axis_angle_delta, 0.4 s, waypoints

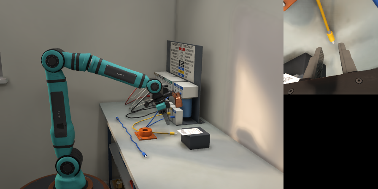R 607 -154 79, 34 -15 -93, 40 91 0, 29. Camera -33 -1621 623, 30 92 -24, 95 -31 0

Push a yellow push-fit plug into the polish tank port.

position: 1.7 -0.7 -6.2; rotation: -0.37 -0.89 0.26 13.7
